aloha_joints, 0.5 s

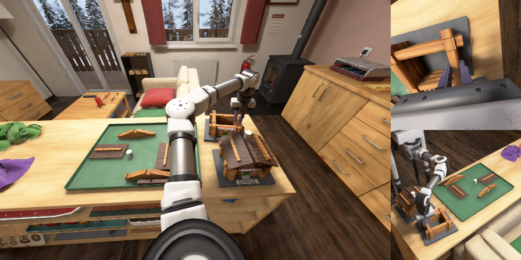R joints -12 102 91 69 78 93 -50, 817 -244 94, 0 0 -100, -12 -99 0, 19. Torso joints 530. Base. Camera 254 -1 529, 74 -1 -67, -2 -100 0
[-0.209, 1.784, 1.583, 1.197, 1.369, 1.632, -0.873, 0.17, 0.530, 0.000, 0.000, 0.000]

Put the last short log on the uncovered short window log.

[-0.210, 1.782, 1.584, 1.201, 1.369, 1.630, -0.876, 0.30, 0.530, 0.000, 0.000, 0.000]
